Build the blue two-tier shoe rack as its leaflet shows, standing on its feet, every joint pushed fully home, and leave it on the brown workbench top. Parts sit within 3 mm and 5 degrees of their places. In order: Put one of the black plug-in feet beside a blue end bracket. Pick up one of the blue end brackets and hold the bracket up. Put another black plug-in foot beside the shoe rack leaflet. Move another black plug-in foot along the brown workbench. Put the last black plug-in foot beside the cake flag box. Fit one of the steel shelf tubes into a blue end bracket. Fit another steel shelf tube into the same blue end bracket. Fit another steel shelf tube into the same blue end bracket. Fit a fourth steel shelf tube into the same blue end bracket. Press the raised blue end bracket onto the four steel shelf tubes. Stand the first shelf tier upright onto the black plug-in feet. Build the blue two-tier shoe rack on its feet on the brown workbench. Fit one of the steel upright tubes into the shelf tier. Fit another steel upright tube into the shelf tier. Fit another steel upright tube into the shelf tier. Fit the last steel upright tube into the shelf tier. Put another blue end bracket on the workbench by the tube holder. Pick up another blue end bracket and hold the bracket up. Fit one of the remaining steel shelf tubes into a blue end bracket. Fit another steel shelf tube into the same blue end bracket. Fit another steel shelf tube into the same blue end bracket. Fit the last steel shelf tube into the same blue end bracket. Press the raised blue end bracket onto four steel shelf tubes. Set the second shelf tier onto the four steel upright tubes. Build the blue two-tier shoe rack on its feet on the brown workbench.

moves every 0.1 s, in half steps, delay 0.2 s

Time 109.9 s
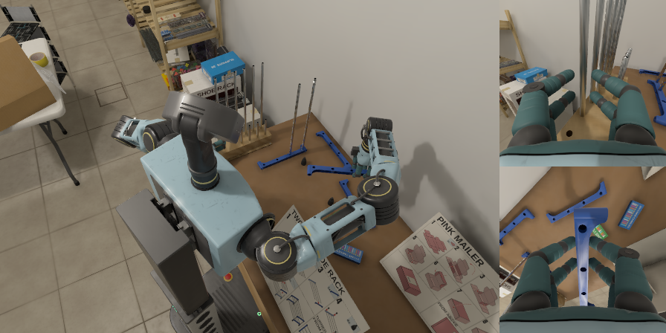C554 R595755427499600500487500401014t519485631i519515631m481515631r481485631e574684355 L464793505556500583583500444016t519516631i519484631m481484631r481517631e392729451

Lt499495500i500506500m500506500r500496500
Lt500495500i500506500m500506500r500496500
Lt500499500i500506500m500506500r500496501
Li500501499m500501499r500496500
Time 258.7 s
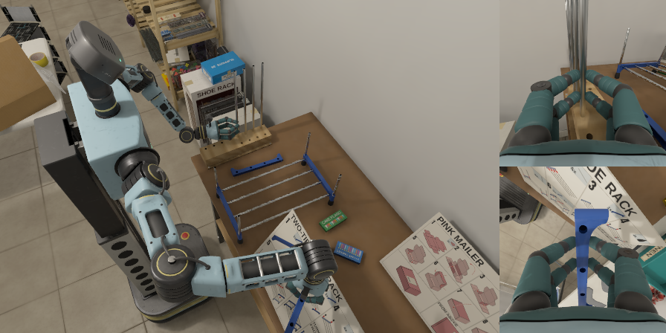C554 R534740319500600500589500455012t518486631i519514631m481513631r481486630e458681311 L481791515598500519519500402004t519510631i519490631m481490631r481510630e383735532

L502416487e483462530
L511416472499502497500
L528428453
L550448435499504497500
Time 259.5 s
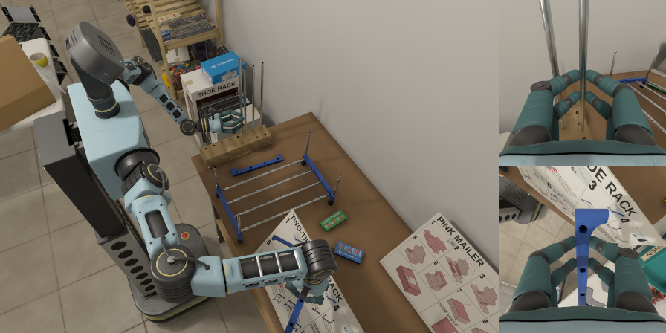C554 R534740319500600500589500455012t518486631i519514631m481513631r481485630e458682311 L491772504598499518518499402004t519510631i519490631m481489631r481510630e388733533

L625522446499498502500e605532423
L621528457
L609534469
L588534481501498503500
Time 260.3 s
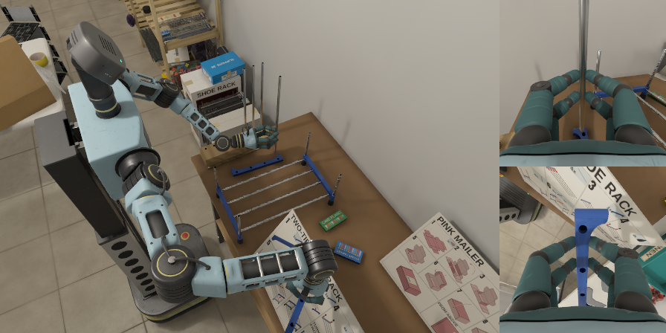C554 R534740319500600500589500455012t518486631i519514631m481513631r481485630e458681311 L525780490598499519519500402004t519510631i519490631m481489631r481510630e414740511

L499502502
hold
hold
L497506501
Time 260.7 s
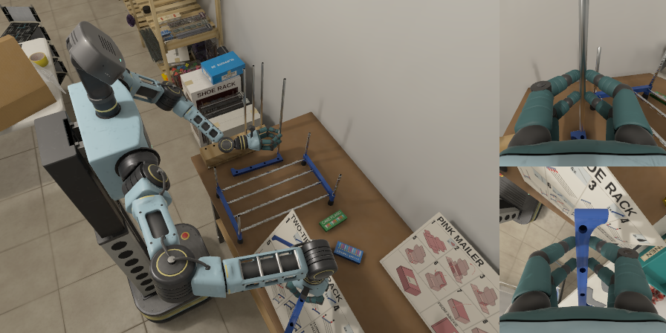C554 R534740319500600500589500455012t518486631i519514631m481513631r481485630e458681311 L527781490598500519519500402004t519510631i519490631m481489631r481510630e415741510

L498514499
L500526500
L501534498
L501540498499500502500
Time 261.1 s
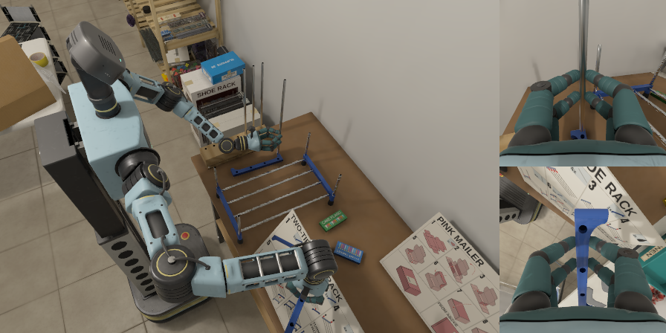C554 R534740319500600500589500455012t518486631i519514631m481513631r481485630e458681311 L527783490598500519519500402004t519510631i519490631m481490631r481510630e415741508

L500542500t500488495i500519491m500519490r500484492
L497536501
L497528501
L497518501
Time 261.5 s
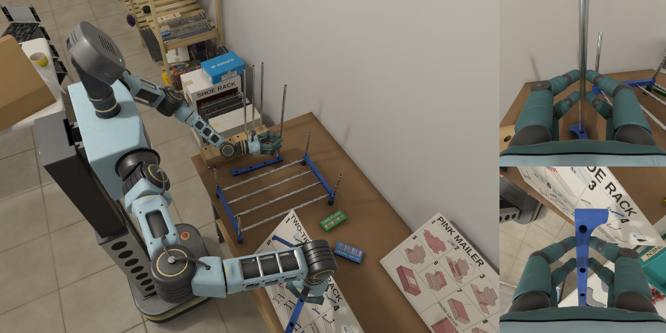C554 R534740319500600500589500455012t518486631i519514631m481513631r481485630e458681311 L527790490598500519519500402004t519510631i519490631m481490630r481510630e417743503

L497514501
hold
hold
Lt499487494i500520490m500517491r500483491
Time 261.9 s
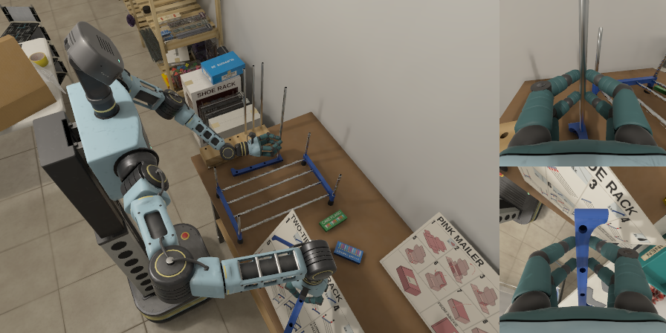C554 R534740319500600500589500455012t518486631i519514631m481513631r481485630e458681311 L527791490598499519519500402004t519510631i519490631m481490630r481510630e418743501

hold
hold
L495510502
L496506503
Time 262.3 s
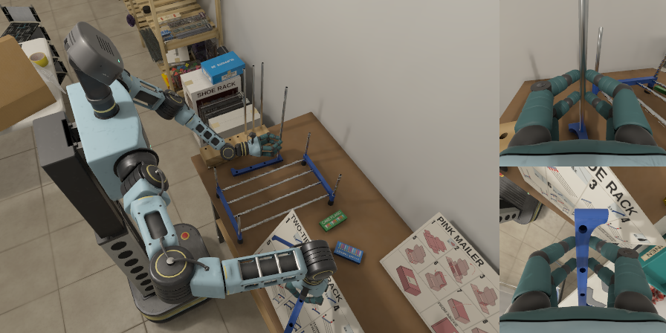C554 R534740319500600500589500455012t518486631i519514631m481513631r481485630e458682311 L528791490598499519519500402004t519510631i519490631m481490630r481510630e418743500

L496500503
L496490503e501494516
L496478503
L495464502
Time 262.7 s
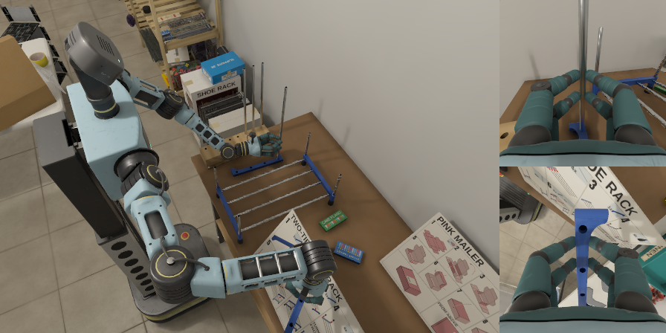C554 R534740319500600500589500455012t518486631i519514631m481513631r481485630e458682311 L528790490598500519519500402004t519510631i519490631m481490630r481510630e418743502

L494454499
L494454499
L496460500
L496470500
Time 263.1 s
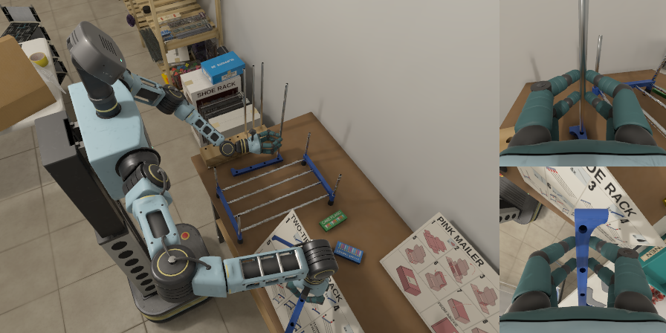C554 R534740319500600500589500455012t518486631i519514631m481513631r481485630e458681311 L527784490598501519519500402004t518510631i519490631m481490630r481510630e416741507

L497482501
hold
hold
hold
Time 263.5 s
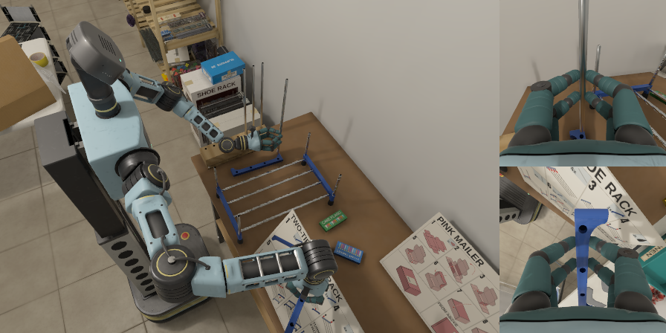C554 R534740319500600500589500455012t518486631i519514631m481513631r481485630e458681311 L527781490598501519519500402004t518510631i519490631m481490630r481510630e415741510

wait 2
L497506501501500498500
L497514501
L497526501
L497534501499500497500
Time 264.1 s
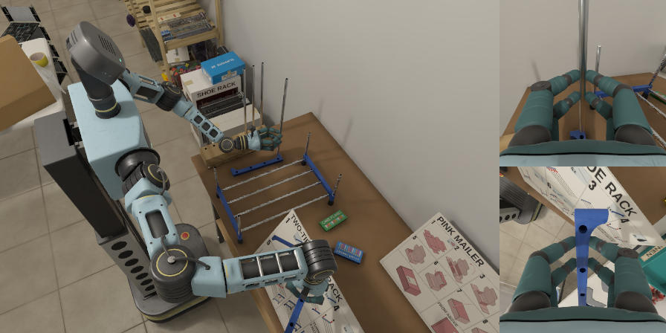C554 R534740319500600500589500455012t518486631i519514631m481513631r481485630e458681311 L527782490598500519519500402004t518510631i519490631m481490630r481510630e415741509

L499538502
L499540502501500498500
L497534501501500498500
L498526499
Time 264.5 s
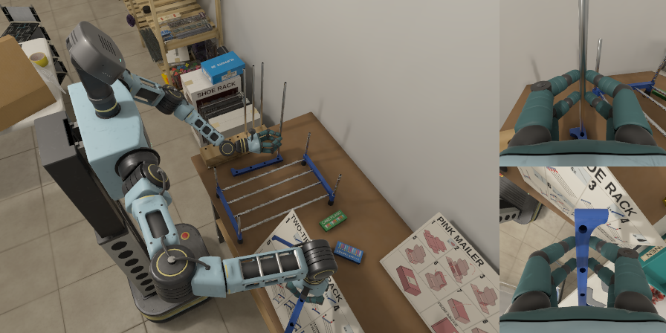C554 R534740319500600500589500455012t518486631i519514631m481513631r481485630e458681311 L527787490598499519519500402004t518510631i519490631m481490630r481510630e417743504

L497518501
L497512501
hold
hold
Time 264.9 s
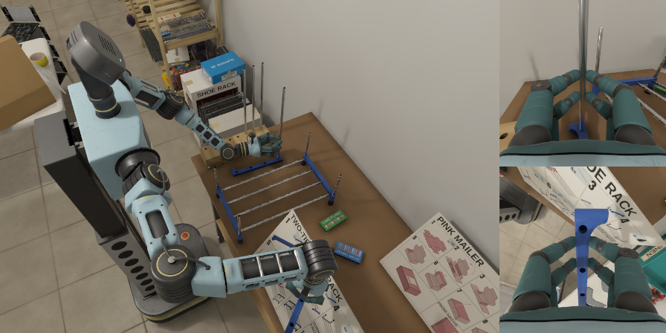C554 R534740319500600500589500455012t518486631i519514631m481513631r481485630e458681311 L528791490598498519519500402004t518510631i519490631m481490630r481510630e418743500

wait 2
Lt500493497i500510495m500509496r500491496
Lt499500500i500501500m500499500r500499500
Lt500502500i500498500m500498500r500502500
Lt500504500i500496500m500496500r500504500
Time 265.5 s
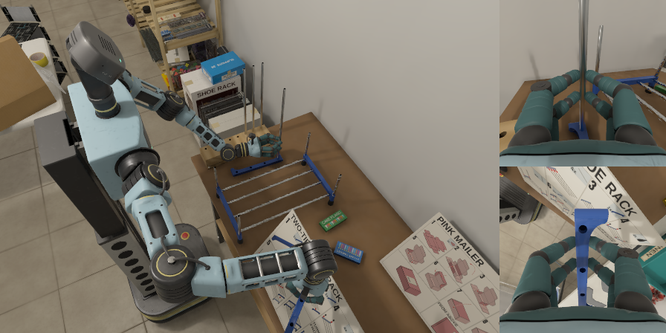C554 R534740319500600500589500455012t518486631i519514631m481513631r481485630e458681311 L528792490598498519519500402005t518510631i519489631m481489630r481510630e418744499

Lt500509500i500491500m500492500r500509500
Lr500509500
Lt500505500i500495500r500505501
hold
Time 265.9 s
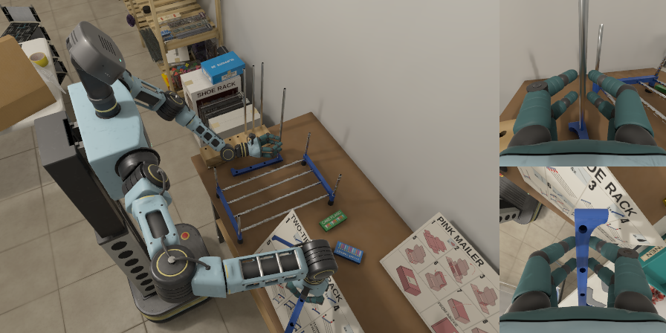C554 R534740319500600500589500455012t518486631i519514631m481513631r481485630e458681311 L528792490598498519519500402021t518518631i519482632m481482631r481518631e418744499

L491498500
L483498498
L468496497500498500500e484502523
L448492497501496498500e471504537
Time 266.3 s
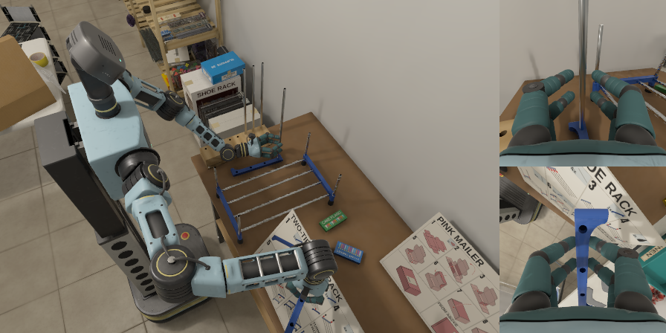C554 R534740319500600500589500455012t518486631i519514631m481513631r481485630e458681311 L527792490598498519519500402024t518520631i519480631m481480631r481520631e417744500

L428482502500486496500r500501500e457508546
L410470511501476494500
L396460525501460494500
L387456538502446492500
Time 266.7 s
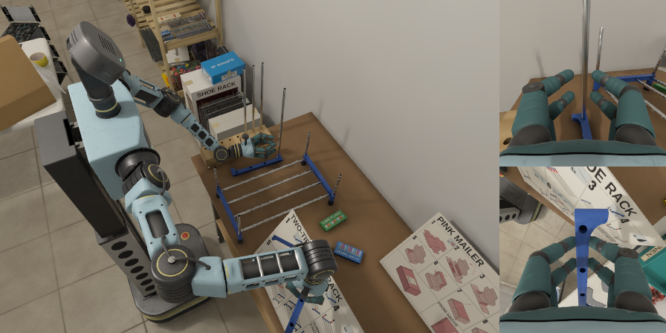C554 R534740319500600500589500455012t518486631i519514631m481513631r481485630e458681311 L517790490597497525525500403024t518520631i519480631m481480631r481520631e411745507

L384468550501434494500
L382492558499426497500e459530475
L390516560497424501500e475530461
L405536558496430504500
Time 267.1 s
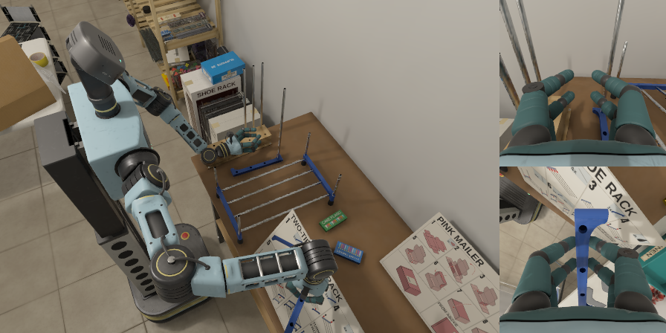C554 R534740319500600500589500455012t518486631i519514631m481513631r481485630e458682311 L499785497584495554554499416024t518520631i519480631m481480631r481520631e401749509

L426542550495442506500
L450540542495456506500
L470530530496470504500
hold
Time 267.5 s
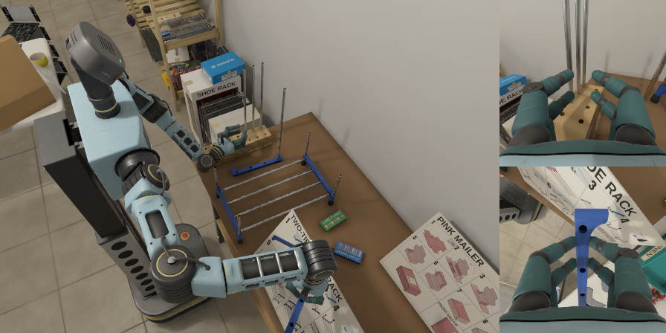C554 R534740319500600500589500455012t518486631i519514631m481513631r481485630e458682311 L486791506562499579579500438024t518520631i519480631m481480631r481520631e399753503

L492508507
Rt500519491
hold
hold
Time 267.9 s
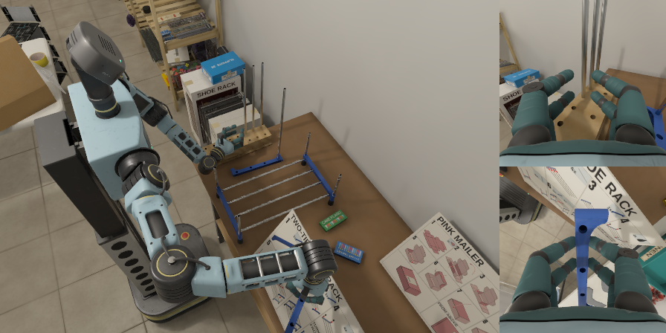C554 R534740319500600500589500455012t518486631i519514631m481513631r481485630e458681311 L484793508556500583583500444024t518520631i519480631m481480631r481520631e399754501

hold
hold
hold
L498498499
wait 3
L503498508
L510498516
L519496529
L524498537502500501500
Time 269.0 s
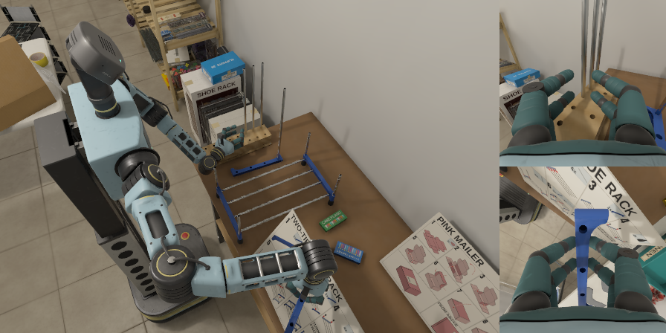C554 R534740319500600500589500455012t518486631i519514631m481513631r481486630e458681311 L485793509556500583583500444024t518520631i519480631m481480631r481520631e400753501

L528498543
L526498542
L521496535
L513498524e515490505
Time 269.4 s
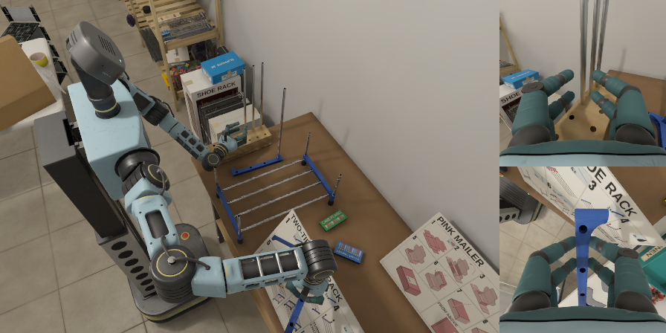C554 R534740319500600500589500455012t518486631i519514631m481513631r481486630e458681311 L489793514556500583583501444024t518520631i519480631m481480631r481520631e402752502

L507498512e512492504
hold
hold
hold
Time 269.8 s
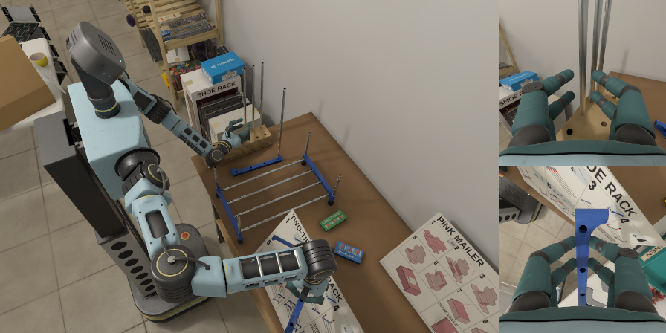C554 R534740319500600500589500455012t518486631i519514631m481513631r481486630e458681311 L491792518556500583583501444024t518520631i519480631m481480631r481520631e404751503

hold
Lt500495500i500506500m500504501r500494500
L496500503
Lt500495500i500506500m500505500r500494500
Lt500495500i500506500m500506500r500494500
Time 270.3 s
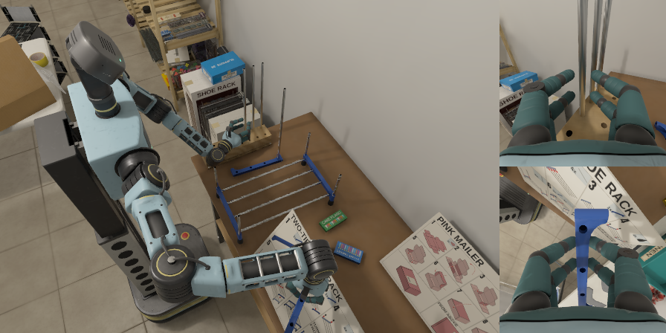C554 R534740319500600500589500455012t518486631i519514631m481513631r481486630e458681311 L491792518556500583583501444017t518516631i519484631m481482631r481517631e404751503

L497500501t500495500i500506500m500506500r500494500
Lt500495500i500506500m500505500r500494500
Li500501500m500506500r500499500
Lt501499500i500503499m500502500r500497499
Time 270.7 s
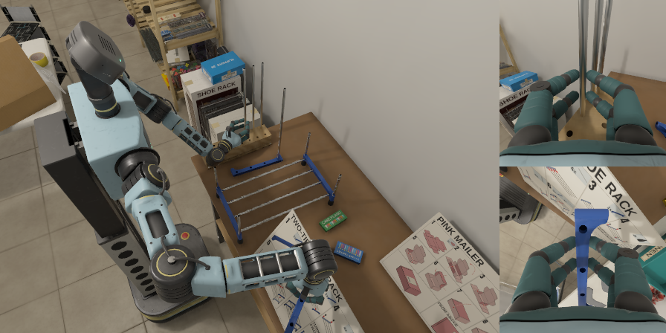C554 R534740319500600500589500455012t518486631i519514631m481513631r481486630e458681311 L491793518556500583583501444007t518512631i519488632m481488632r481512632e404751503

Lt501494497i500511495m500509496r500490495
Lt500489495i500518491m500516492r500483492
Lt500487493i500522488m500520489r500479489
Li500521489m500519490r500480490
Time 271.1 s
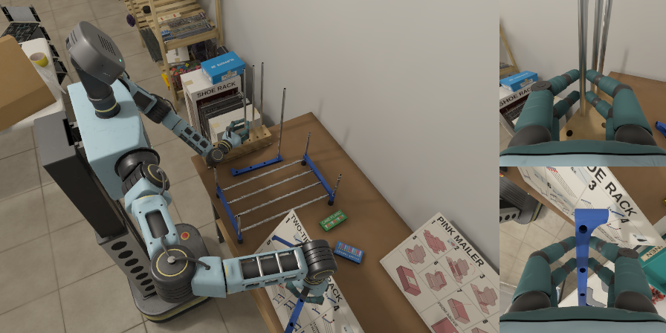C554 R534740319500600500589500455012t518486631i519514631m481513631r481486630e458681311 L491793518556500583583501444005t519510631i519489632m481489631r481510631e404751503

L497494501t500488494
L497484501
L497466501t500488495
L497446501
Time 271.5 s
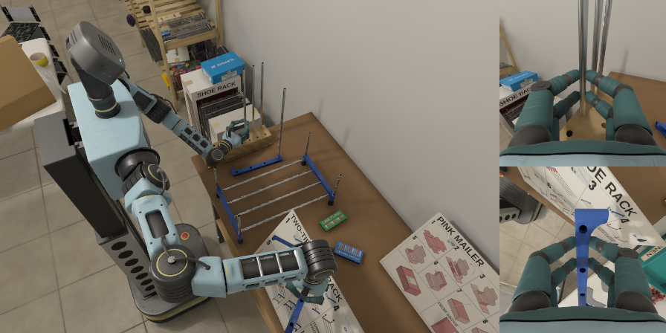C554 R534740319500600500589500455012t518486631i519514631m481513631r481486630e458681311 L491792518556500583583501444004t519510630i519490631m481490631r481510631e403751503

L497428496501502498500
L495414487501506498500e485486544
L494416468502514496500e484484541
L495428446502524496500e485486535
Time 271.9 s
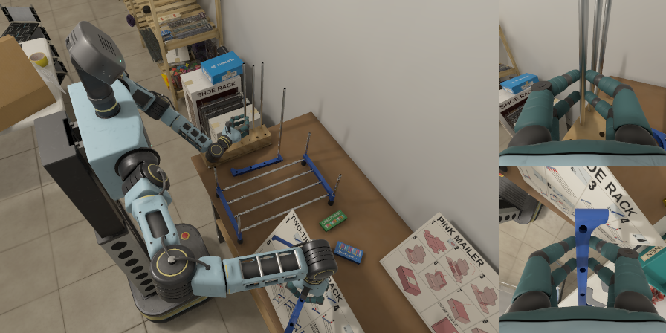C554 R534740319500600500589500455012t518486631i519514631m481513631r481486630e458681311 L491782518557500582582501443004t519510630i519490631m481490631r481510631e401750508

L501450422504534497500e486490524
L507472405504544497500e490494515
L518490395504552497500e497496510
L529502396503556499500e505494507
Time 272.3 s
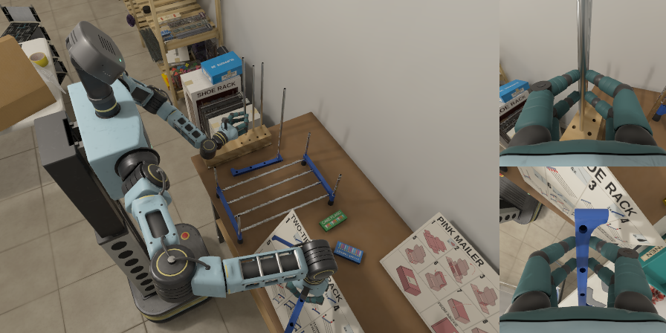C554 R534740319500600500589500455012t518486631i519514631m481513631r481486630e458681311 L492773506570499572572500430004t519510630i519490631m481490631r481510631e398748513

L543512408500558500500e513490506
L557522421500558500500e521486508
L565528441499556502500e527482509
L566534457498552504500
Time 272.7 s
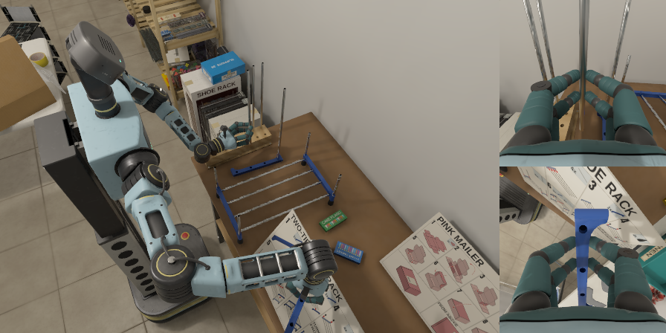C554 R534740319500600500589500455012t518486631i519514631m481513631r481486630e458681311 L500774489590498544544501410004t519510630i519490631m481490631r481510631e400746514

L559534476498542504500
L546530489498532504500
L530522499498522504500
L515514501
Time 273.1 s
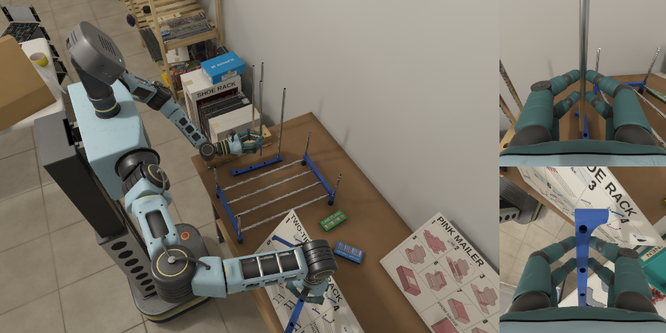C554 R534740319500600500589500455012t518486631i519514631m481513631r481486630e458681311 L509779484597499524524501403004t519510630i519490631m481490631r481510631e404744515

L505506503
hold
hold
hold
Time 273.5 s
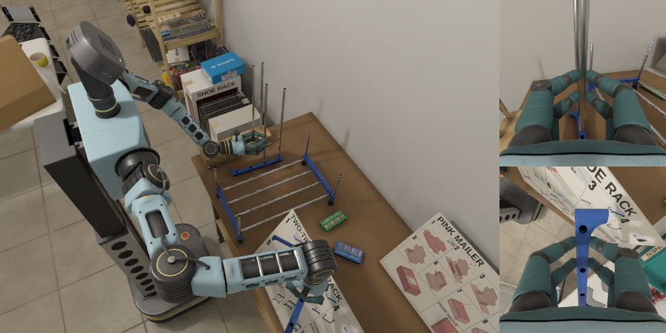C554 R534740319500600500589500455012t518486631i519514631m481513631r481486630e458681311 L511781484598500519519500402004t519510630i519490631m481490631r481510631e405743515

L499504502
L499512502498500499500
L498524499
L498534499
L498540499
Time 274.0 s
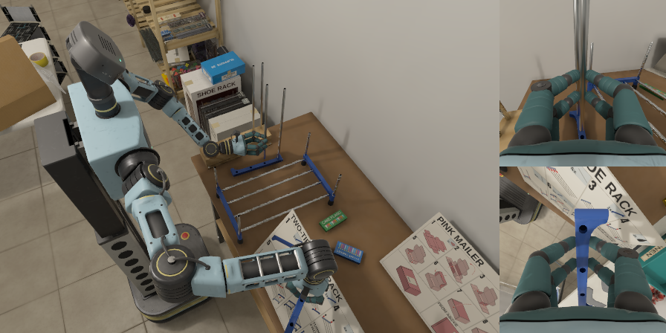C554 R534740319500600500589500455012t518486631i519514631m481513631r481486630e458681311 L512783484598500519519500402004t519510630i519490631m481490631r481510631e405744514

L498540499
L497534501i501520491m501520490r501481491
L497526501
L497518501
